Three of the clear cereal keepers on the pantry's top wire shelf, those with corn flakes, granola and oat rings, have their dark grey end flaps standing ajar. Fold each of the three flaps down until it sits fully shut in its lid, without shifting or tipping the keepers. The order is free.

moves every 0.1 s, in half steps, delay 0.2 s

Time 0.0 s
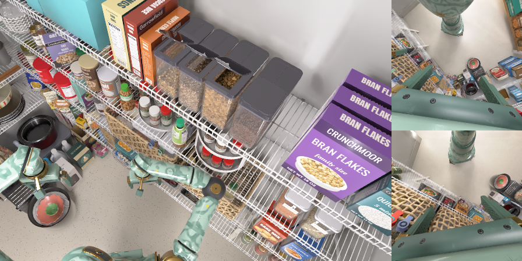C559 R469804359500600500401500485110e538759340 L392753338500600500401500486110e341727296

hold
R500496498 L500496498
R500484498e501478496 L500484498e501480494
R500470500e501458496 L500470498e502462490
R500456500e499446496 L500456498e504450491
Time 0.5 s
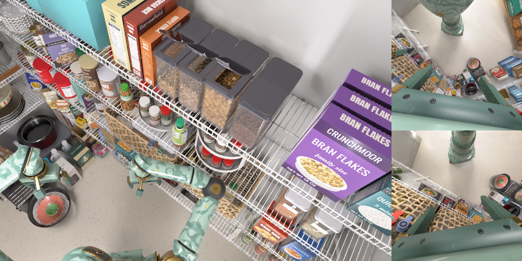C559 R469804359500600500401500485110e538758340 L392753338500600500401500486110e341727296

R500448498e499442494 L500448498e508446491
R500446498e499442494 L500448500e506446491
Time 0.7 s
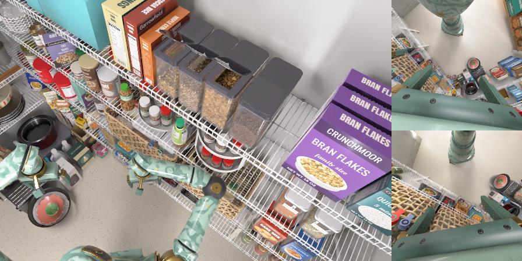C559 R469801359500600500401500485110e538754340 L392750338500600500401500486110e341723295

R500452498e499448496 L500452500e503452494
R500456500e500454498 L500456500e501456496
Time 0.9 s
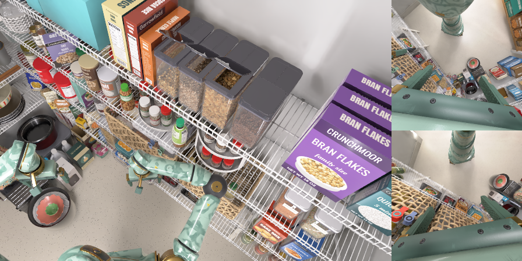C559 R469795359500600500401500485110e538748339 L392744338500600500401500486110e342717294

R500458500e500454498 L500456500e500456498
R500460500e500456498 L500460498e500458498
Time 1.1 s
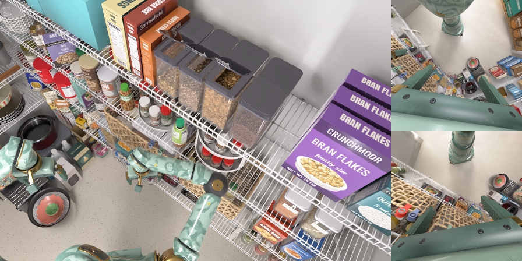C559 R469790359500600500401500485110e538742339 L392739338500600500401500486110e342712293

R500460500e500456498 L500460498e500458498
R500458498e500456498 L500458498e500458498
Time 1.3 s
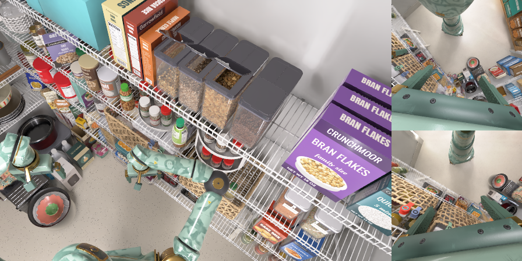C559 R469786359500600500401500485110e538738339 L392735338500600500401500486110e342707293

R500458498e500456498 L500458498e500458498
R500460498e500456498 L500462500e498458498
